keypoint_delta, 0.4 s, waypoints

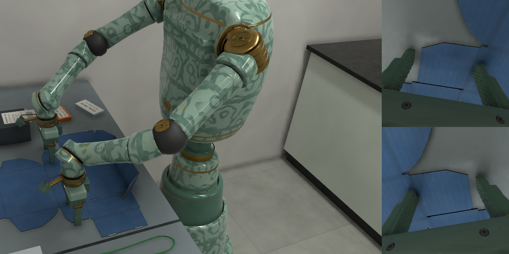R -382 931 1247, 2 100 -2, -46 3 89, 80. L -237 931 973, -1 100 3, -46 -3 88, 80. Base. Camera 945, 6 52 85, 99 -12 0

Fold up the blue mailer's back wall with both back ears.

R505501490501500499500502499 L496500509500499500496501508 B500500500
